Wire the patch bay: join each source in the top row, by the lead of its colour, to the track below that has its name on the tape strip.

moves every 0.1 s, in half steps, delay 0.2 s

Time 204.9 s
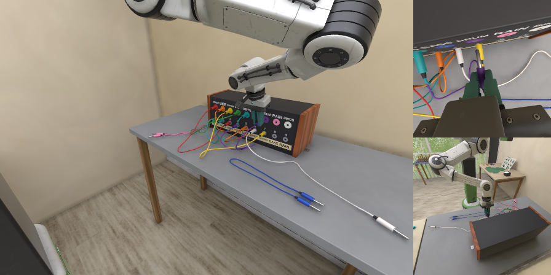C524 R553569441521595522572500431012e559489348

R506500506496500502500
R511500511492500507500
R513498515
R513498513
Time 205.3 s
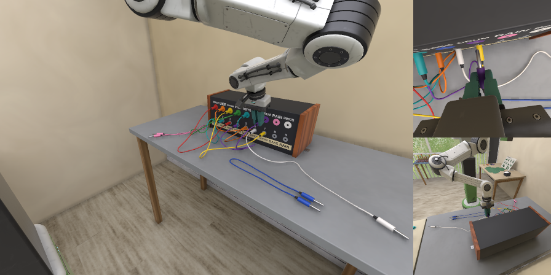C524 R554569442520596521572500431012e559488349

R511498511
R511500511
R513498513
R515498517
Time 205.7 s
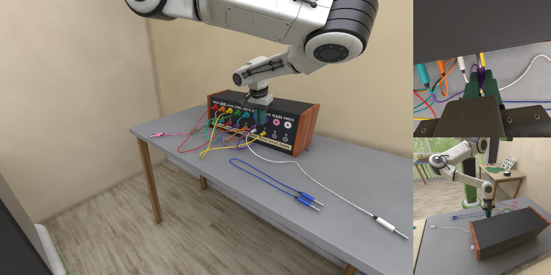C524 R556569445518597519572500431012e561487353

R520498521
R522500522
R524498524e508492522
R524498524
